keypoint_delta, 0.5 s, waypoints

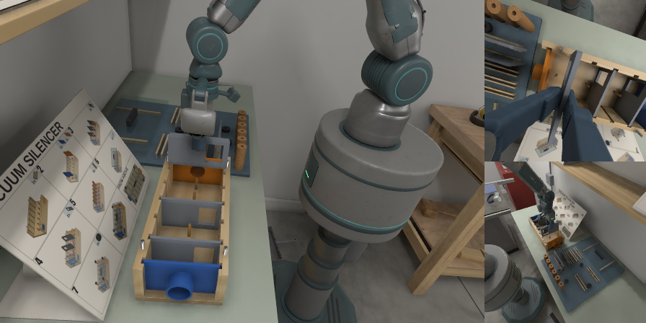R -45 433 652, 0 100 1, 2 1 -100, 8. Base. Camera 621, 8 58 81, 99 -14 0

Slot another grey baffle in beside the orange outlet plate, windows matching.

R500549502500500490500500506 B500500500
